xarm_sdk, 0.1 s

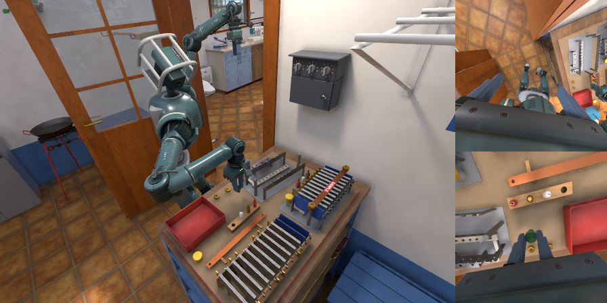R 275 -421 1032, -1 -1 -100, -82 -57 1, 23. L 395 131 1448, 0 0 -100, 0 -100 0, 110. Base. Camera 193 -1086 1683, 7 82 -57, 99 -14 -9
right.set_servo_cartesian([274.8, -421.1, 1031.6, 179.4, -0.3, -55.4])
right.set_gripper_position(175)
left.set_servo_cartesian([395.5, 130.9, 1447.9, 180.0, -0.1, 0.1])
left.set_gripper_position(850)
base.move(0.0, 0.0, 0.0)

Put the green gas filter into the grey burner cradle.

right.set_servo_cartesian([293.9, -374.3, 1038.5, 179.4, 0.2, -57.9])
right.set_gripper_position(140)
left.set_servo_cartesian([395.6, 131.0, 1447.9, 179.9, 0.0, 0.1])
base.move(-0.2, 0.0, 0.0)
